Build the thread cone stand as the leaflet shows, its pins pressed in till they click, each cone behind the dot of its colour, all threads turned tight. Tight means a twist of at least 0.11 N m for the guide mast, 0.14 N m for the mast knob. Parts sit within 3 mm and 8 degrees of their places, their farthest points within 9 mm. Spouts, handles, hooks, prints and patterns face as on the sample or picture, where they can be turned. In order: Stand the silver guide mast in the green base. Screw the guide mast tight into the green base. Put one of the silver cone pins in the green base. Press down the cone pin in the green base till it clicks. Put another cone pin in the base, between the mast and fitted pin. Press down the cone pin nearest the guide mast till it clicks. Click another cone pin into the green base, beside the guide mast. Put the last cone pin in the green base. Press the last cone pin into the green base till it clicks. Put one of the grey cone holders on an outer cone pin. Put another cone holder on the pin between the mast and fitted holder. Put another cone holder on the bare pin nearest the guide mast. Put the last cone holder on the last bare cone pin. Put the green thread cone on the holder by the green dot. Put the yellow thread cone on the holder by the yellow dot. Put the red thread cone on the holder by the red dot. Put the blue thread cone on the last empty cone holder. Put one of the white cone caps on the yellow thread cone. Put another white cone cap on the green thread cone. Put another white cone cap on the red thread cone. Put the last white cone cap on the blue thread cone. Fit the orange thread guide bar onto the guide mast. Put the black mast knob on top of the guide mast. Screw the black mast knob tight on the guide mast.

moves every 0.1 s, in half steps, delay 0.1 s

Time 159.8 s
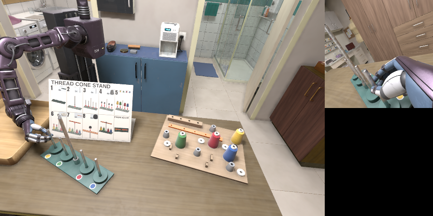C538 R393637374592539501503497400005t512531605i520549605m505547605r492535548l482535544e346568423

hold
hold
Rt500504499i500498499m500498499
Rt499500500i500499500m500500501
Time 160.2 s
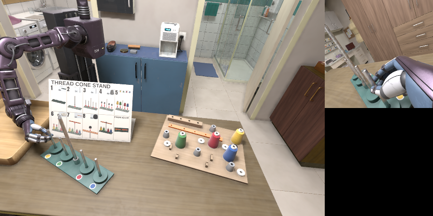C538 R393637374592538501503497400005t512531605i520549605m505547605r492535548l482535544e346568423

Rt500498500i500502500m500502500
Rt500496500i500504500m500504500
Ri500504500
Rt500497500i500501500m500504500r500500501l500500501
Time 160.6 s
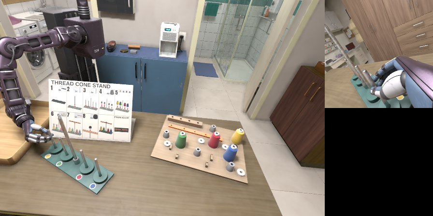C538 R393637374592538501503497400009t512528605i520551605m505549605r492535548l482535544e346568423

Rr500499504
Rr500499503l501498503
R499492493t500492499i500508500m500509500l500499503
R499466493r500499503
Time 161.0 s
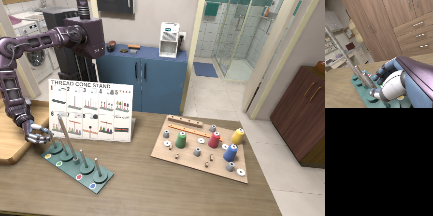C538 R393637374592538501503497400014t512526605i520552605m505552605r492534551l482534545e346568423

R499444493l500500501
R499436496l500500501
R500446497t501499500r500500502l500500501
R503464503l500500501
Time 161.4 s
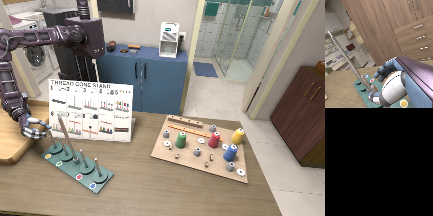C538 R393627374592539501502497400030t512518604i520560605m505561605r492533554l482534548e342560426

R505482512l501499502
R506498522
R506504522l500500501e476472524
Re479476521
